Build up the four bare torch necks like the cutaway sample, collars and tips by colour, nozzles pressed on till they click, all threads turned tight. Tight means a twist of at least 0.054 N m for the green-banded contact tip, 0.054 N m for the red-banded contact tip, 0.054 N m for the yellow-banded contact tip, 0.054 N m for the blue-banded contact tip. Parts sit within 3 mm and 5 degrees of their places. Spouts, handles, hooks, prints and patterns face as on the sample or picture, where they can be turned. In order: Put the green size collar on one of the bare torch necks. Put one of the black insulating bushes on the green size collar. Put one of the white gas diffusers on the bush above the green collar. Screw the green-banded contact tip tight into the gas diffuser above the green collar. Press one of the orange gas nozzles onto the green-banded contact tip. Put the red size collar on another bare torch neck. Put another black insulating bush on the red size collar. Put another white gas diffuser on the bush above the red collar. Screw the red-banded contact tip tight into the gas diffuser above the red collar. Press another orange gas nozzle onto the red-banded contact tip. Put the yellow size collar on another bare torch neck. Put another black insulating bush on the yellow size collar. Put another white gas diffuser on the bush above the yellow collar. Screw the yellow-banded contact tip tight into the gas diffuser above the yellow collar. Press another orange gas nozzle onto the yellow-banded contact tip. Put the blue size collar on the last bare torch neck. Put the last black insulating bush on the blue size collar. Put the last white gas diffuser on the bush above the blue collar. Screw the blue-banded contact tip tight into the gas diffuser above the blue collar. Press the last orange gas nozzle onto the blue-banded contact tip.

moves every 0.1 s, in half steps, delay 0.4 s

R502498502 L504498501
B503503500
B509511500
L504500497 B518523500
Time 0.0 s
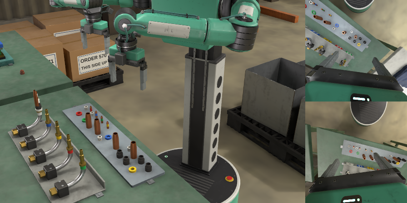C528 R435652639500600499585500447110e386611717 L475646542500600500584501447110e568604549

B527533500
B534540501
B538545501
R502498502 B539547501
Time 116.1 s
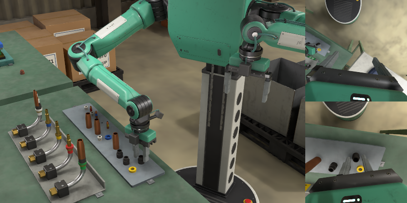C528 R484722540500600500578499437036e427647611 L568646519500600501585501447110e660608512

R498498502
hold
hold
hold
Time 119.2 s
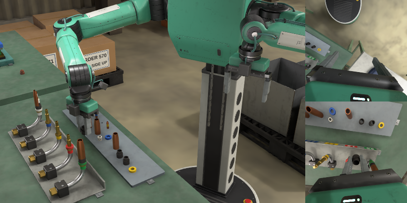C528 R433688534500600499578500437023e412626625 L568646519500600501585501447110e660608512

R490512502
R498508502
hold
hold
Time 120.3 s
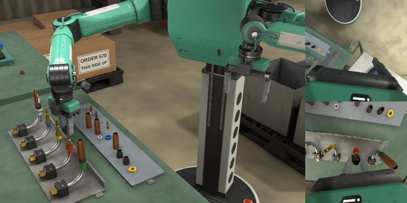C528 R421688533499600499578500437023e411624626 L568646519500600501585501447110e660608512

R503502504
R500506502
R500508502
R500510502
R500510502
R500508502
R501508504
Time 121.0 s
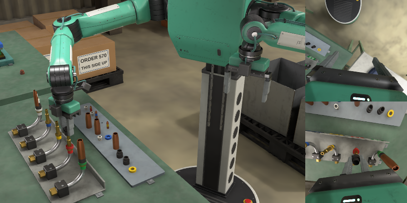C528 R421689533499600499578500437023e411625626 L568646519500600501585501447110e660608512

R501510504
R500510502
R500510502
R500508502
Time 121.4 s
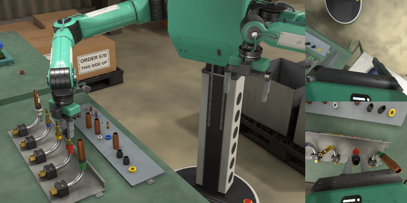C528 R421691533499600499578500437023e411626626 L568646519500600501585501447110e660608512

R500508502
R500508502
R500510502
R500510502
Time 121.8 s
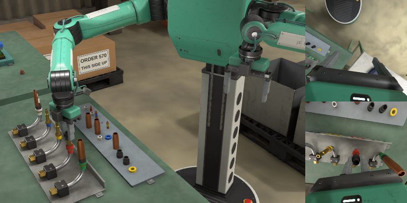C528 R421694533499600499578500437023e412627626 L568646519500600501585501447110e660608512

R500508502
R501508504
R501510504
R500510502
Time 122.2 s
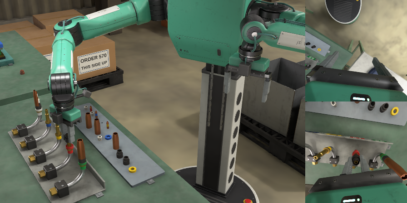C528 R421696533499600499578500437023e412628626 L568646519500600501585501447110e660608512

R500510502
R500508502
R500508502
R500506502
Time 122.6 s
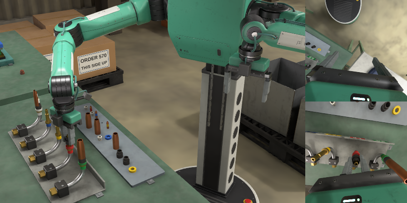C528 R421699533499600499578500437023e412629626 L568646519500600501585501447110e660608512

hold
hold
R500500502500500500510
R500500502500500500509
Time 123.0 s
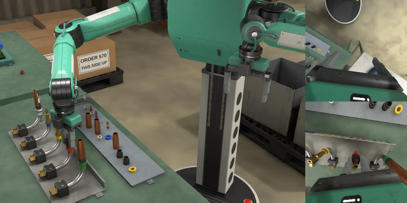C528 R421701533499600499578500437023e413630625 L568646519500600501585501447110e660608512

hold
hold
R501490504
R501480504
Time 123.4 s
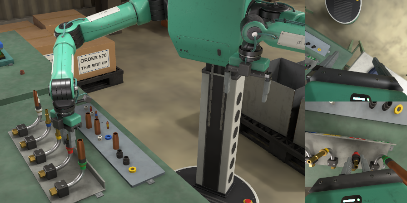C528 R421701533499600499578500437033e413630625 L568646519500600501585501447110e660608512

R501464504
R503444506
R507434517
R514436534e484468525
R524462553
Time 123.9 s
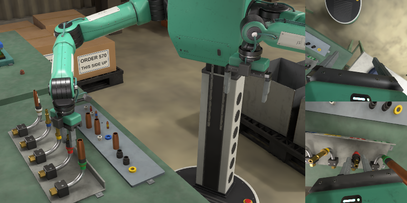C528 R421699533499600499578500437032e412630626 L568646519500600501585501447110e660608512

R531496570
R535532581
R535552583
R535560581
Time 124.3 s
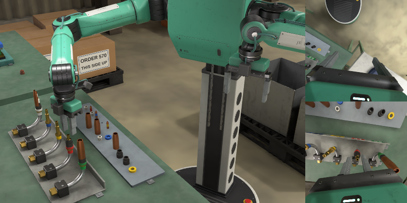C528 R423687536499600499578500437032e410624629 L568646519500600501585501447110e660608512

R534560579
R534562579
R534564577
R530560568
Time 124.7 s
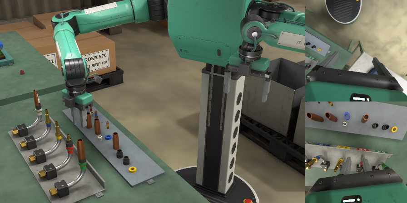C528 R430692552499600499578500437032e406625642 L568646519500600501585501447110e660608512

R524556557
R517548542
R512538524
R508528513
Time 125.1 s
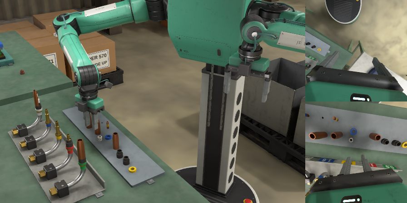C528 R437706569499600499578500437032e405630655 L568646519500600501585501447110e660608512

R503516506
R501508504
R500502502
hold
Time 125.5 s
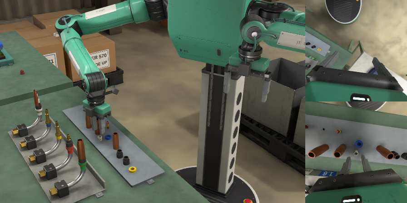C528 R441716578499600499578500437032e405634660 L568646519500600501585500447110e660608512

hold
hold
hold
R502506500
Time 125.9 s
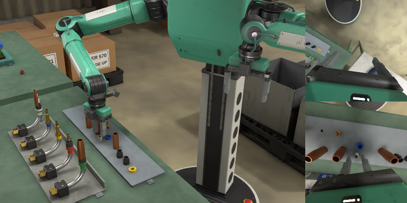C528 R441719578499600499578500437032e406635660 L568646519500600501585500447110e660608512

R502516500
R500522502e502504489
R500524502
R500518500
R500514502500500498500
hold
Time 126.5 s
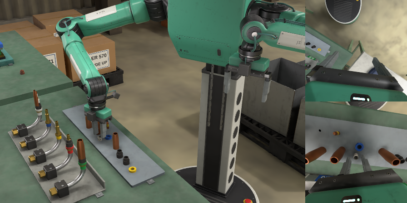C528 R441722578499600499578500437032e406636659 L568646519500600501585500447110e660608512

R500500502
hold
hold
R502498502500500500467
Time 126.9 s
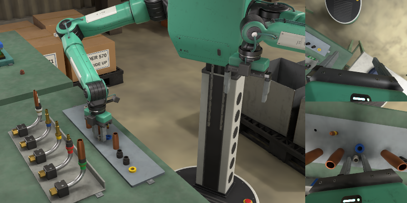C528 R441726578500600499578499437032e406637658 L568646519500600501585500447110e660608512

hold
hold
hold
R500494502
R500484502
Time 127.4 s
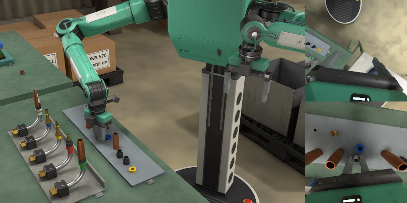C528 R441725578500600499578499437016e406637658 L568646519500600501585500447110e660608512

R497466496
R494446487
R489432471
R481426452
R472424436
